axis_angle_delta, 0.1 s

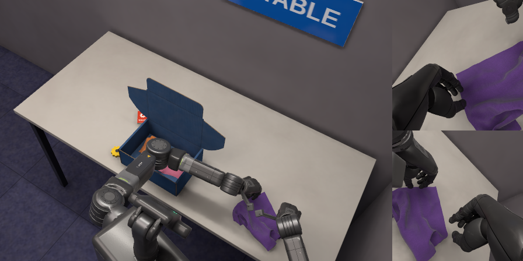R 510 -153 931, 0 0 -100, 92 40 0, 11, tips 9 32 122, 26 57 128, 2 59 126, -13 59 122, -27 60 109. L 533 6 851, 1 0 -100, -97 23 -1, 15, tips 15 -32 125, 21 -61 125, 4 -62 125, -13 -62 122, -27 -64 110. Base. Camera -168 -320 2297, 43 40 -81, 72 -69 4

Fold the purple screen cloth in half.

right position: 0.5 -0.8 -0.1; rotation: 0.08 -0.66 -0.75 0.7; gripper: 2.0; thumb: 0.2 -0.3 0.1; index: -0.1 0.7 -0.1; middle: 0.1 0.5 0.0; ring: 0.0 0.4 0.0; little: 0.0 0.5 0.0
left position: 1.4 -0.6 0.0; rotation: -0.13 -0.13 -0.98 3.6; gripper: 2.3; thumb: 0.0 0.3 0.0; index: 0.0 -0.3 0.0; middle: 0.0 -0.3 0.0; ring: 0.0 -0.3 0.0; little: 0.0 -0.3 0.0
base: 0.0 0.0 0.0
